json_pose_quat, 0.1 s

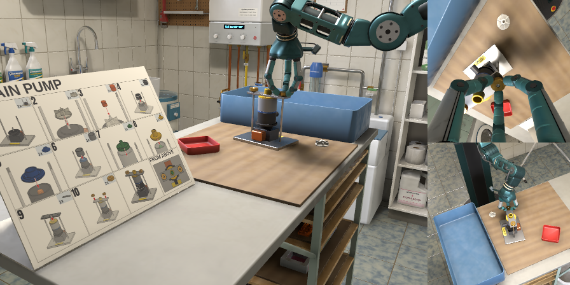R 600 164 176, 0 1 -100, -42 91 1, 23, tips 0 -21 152, 16 9 153, -17 10 152. Base. Camera -91 1160 371, 67 -68 -29, -71 -70 2
{"arm": {"position": [0.600, 0.164, 0.176], "rotation": [0.002, 0.214, -0.977, -0.004], "gripper": 0.023, "thumb": [0.000, -0.021, 0.152], "index": [0.016, 0.009, 0.153], "middle": [-0.017, 0.010, 0.152]}, "base": [0.000, 0.000, 0.000]}

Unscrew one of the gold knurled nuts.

{"arm": {"position": [0.600, 0.163, 0.176], "rotation": [0.001, 0.451, -0.893, -0.005], "gripper": 0.007, "thumb": [0.000, -0.009, 0.147], "index": [0.001, 0.001, 0.144], "middle": [-0.003, 0.002, 0.145]}}
